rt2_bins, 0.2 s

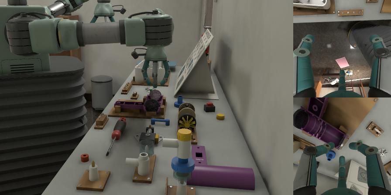R 499 -91 92, -1 -4 -100, 44 90 -4, 43, tips 0 -31 147, 25 14 146, -25 14 147. L 382 244 244, 0 0 -100, 0 -100 0, 142, tips 0 82 147, 71 -41 147, -71 -41 147. Base. Camera 47 -1136 396, 35 88 -31, 93 -37 1

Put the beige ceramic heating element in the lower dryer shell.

0 129 118 131 129 129 169 146 128 128 128 128 128 128 128 128 128 128 128 128 128 128 128 0 128 128 128 128 128 128 128 128 128 128 128 128
